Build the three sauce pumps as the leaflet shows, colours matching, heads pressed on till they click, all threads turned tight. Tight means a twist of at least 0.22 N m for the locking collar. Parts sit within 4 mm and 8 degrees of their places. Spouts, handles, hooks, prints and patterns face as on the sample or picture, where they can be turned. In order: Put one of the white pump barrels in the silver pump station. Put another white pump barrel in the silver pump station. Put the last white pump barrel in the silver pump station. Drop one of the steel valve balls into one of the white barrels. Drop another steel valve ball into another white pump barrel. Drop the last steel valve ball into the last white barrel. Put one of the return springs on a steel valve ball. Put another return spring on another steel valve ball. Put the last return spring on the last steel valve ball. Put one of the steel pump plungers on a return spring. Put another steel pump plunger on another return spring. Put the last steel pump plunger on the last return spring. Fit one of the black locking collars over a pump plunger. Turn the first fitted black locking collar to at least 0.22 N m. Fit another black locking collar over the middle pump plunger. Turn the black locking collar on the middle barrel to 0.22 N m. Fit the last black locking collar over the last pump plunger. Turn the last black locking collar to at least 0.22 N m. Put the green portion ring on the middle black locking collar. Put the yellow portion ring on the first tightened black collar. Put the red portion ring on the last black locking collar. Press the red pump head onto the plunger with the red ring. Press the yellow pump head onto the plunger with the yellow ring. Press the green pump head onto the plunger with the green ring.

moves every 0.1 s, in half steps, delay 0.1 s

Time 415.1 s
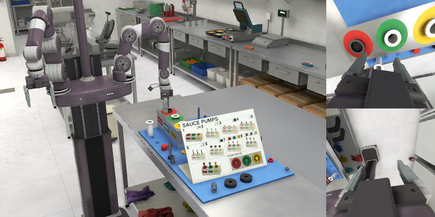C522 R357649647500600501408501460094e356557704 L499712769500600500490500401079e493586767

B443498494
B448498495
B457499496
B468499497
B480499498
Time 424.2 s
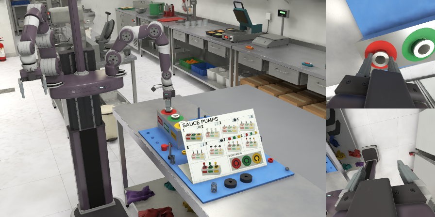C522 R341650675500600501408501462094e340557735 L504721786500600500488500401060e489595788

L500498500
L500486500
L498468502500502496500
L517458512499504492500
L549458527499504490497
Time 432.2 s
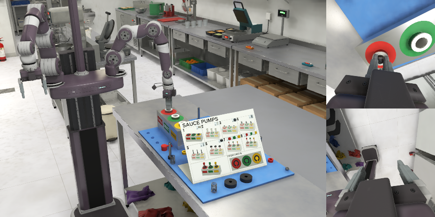C522 R342650675500600501408501462094e340557735 L506719786500600500471500404018e487594788

L498498500500500500517
hold
hold
hold
L498496502
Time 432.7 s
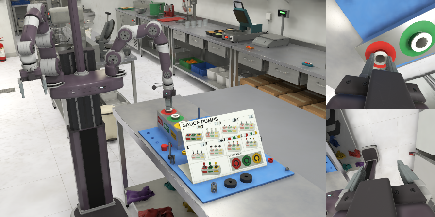C522 R341650675500600501408501462094e340557735 L505719786500600500471500404035e487594788

L496482502498498498500
L498466502499494494503
L507446509499490492500
L518430518497486490507
L531424527497486488500
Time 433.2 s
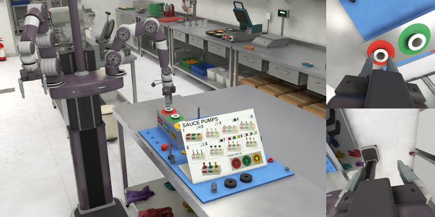C522 R342650675500600501408501462094e340557735 L506712786504600499475500403038e483588789

L541422530497486488505
L549422531497486488500
L553424532499486488500
L557426530499486488500
L557426530499484488500
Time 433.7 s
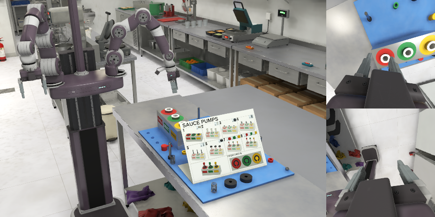C522 R341650675500600501408501462094e340557735 L518691794516599498488500401050e473575794

L551428530499486488500
L545436527501486488500
L532452519501488490500
L521468512501492492500
L509484507500496496500
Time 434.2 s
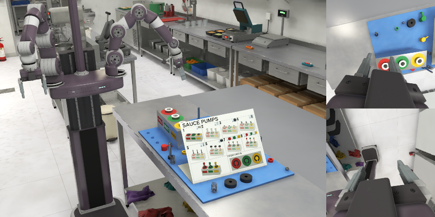C522 R341650675500600501408501462094e340557735 L531674801526596500501500400050e467569796

L502494502
hold
hold
hold
B503500500
B508500500
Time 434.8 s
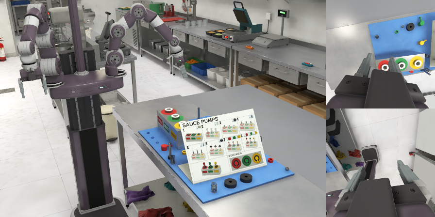C522 R341650675500600501408501462094e340557735 L533672802528596501503500400050e466569796

B514500500
B520501500
B526501499
B531501499
L500500496 B536501500
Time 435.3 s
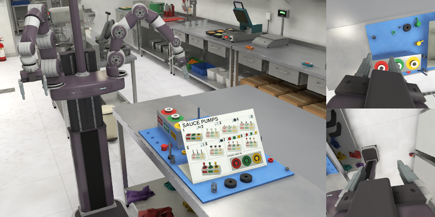C522 R345649668500600501408501462094e344557727 L536672794528596501503500400050e470569788

B541501500
B546501499
B550501499
B554501500
B558501500
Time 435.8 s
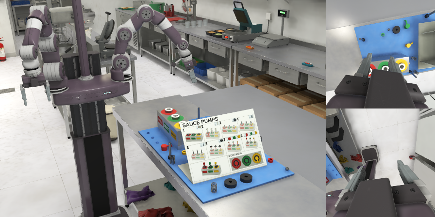C522 R354649647500600501408501462094e353557706 L546672773528596501503500400050e479569767

B561501499
B564501499
B565502499
B567502499
B568501499
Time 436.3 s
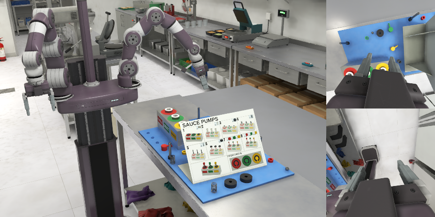C522 R367650615500600501407501462094e366557675 L559672741528596501502500400050e493569736

B570501499
B570502499
B569502499
B568501499
B567501499
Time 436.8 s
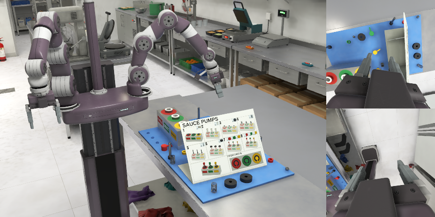C522 R382650580500600501407501463094e381557640 L575672705528596501502500400050e508569701

B566502500
B564502500
B561501499
B557501499
B554501499
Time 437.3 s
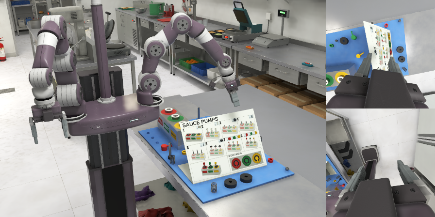C522 R396650548500600501407501463094e395557608 L589672672528596501502500400050e522569668

B550501499
B545501500
B541501500
B536501499
B531501499
